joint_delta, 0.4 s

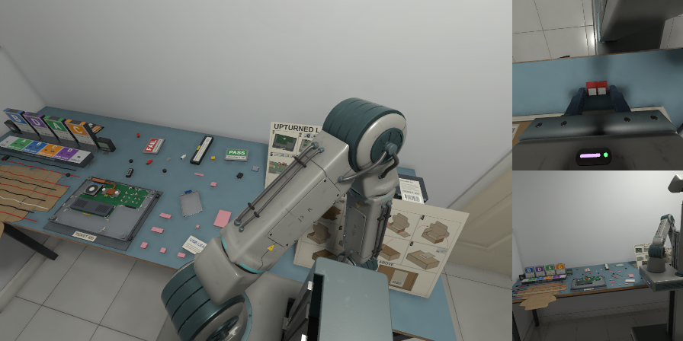R joints 126 50 -22 131 86 17 -138, -233 -193 18, 0 0 -100, 100 2 0, 46. Torso joints 607. Base. Head -74 49. Camera -56 75 816, 18 -64 -75, -96 -27 0

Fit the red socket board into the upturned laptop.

R502500500500500500494480
